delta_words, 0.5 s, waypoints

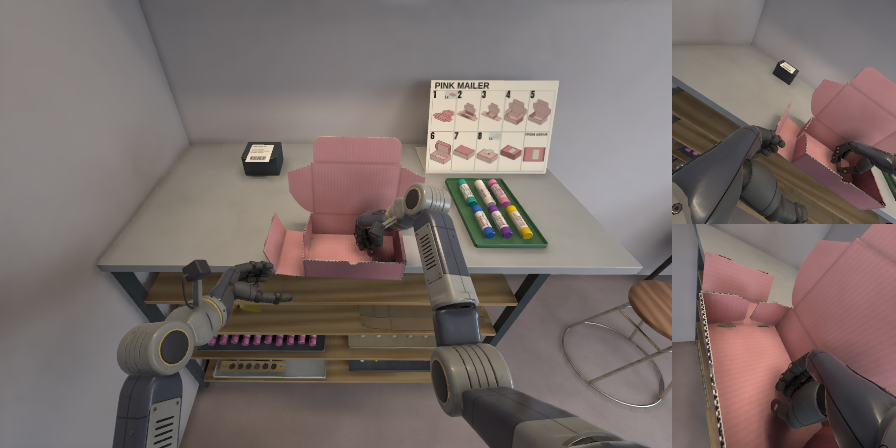R 80 559 527, -5 100 -3, -63 -1 77, 11, tips 17 33 125, 21 59 125, 4 60 125, -13 60 122, -27 62 110. L -121 484 365, 81 44 39, 51 -19 -84, 86, tips 15 4 124, 21 -97 125, 4 -98 125, -12 -98 122, -28 -98 106. Base. Head 0 42. Camera 1427, 0 67 74, 100 0 0

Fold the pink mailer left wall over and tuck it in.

R down 12 near 2 tipnear 1 open 9t500497501i500500500m499512505r500500500l500500500 L right 9 down 61 away 4 tipaway 9 ccw 8 tipright 15 open 1t500500500i500500499m500501500r500500500l500500500 B500500500 E500501
